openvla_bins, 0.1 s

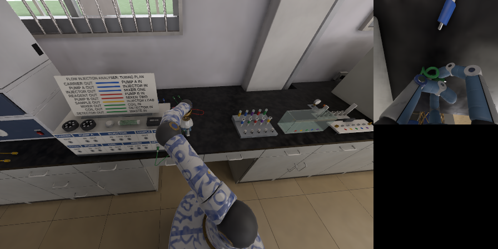R -3 60 958, 1 68 73, 97 18 -18, 18, tips 0 27 98, 12 3 128, -11 3 127. Base. Head -5 47. Camera 749, 0 -68 -73

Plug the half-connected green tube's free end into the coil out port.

138 129 126 128 122 122 6 128 128 128 128 128 128 128 128 128 128 128 128 128 128
